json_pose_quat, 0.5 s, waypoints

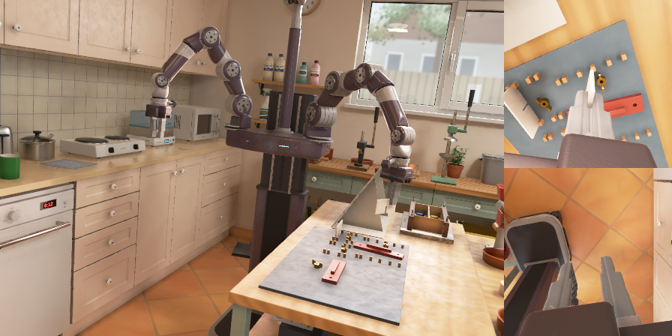R 321 -434 261, 0 1 -100, 0 -100 -1, 27. L 346 530 161, 1 -1 -100, 56 83 0, 3. Base. Camera 1880 579 486, -92 -34 -18, -36 93 10
{"right": {"position": [0.321, -0.434, 0.261], "rotation": [0.003, -1.000, 0.002, -0.001], "gripper": 0.027}, "left": {"position": [0.346, 0.530, 0.161], "rotation": [0.005, 0.292, 0.956, -0.003], "gripper": 0.003}, "base": [0.000, 0.000, 0.000]}

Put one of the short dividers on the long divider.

{"right": {"position": [0.321, -0.433, 0.262], "rotation": [0.002, -1.000, 0.002, -0.001]}, "left": {"position": [0.168, 0.635, 0.161], "rotation": [0.001, 0.532, 0.847, -0.003], "gripper": 0.000}}
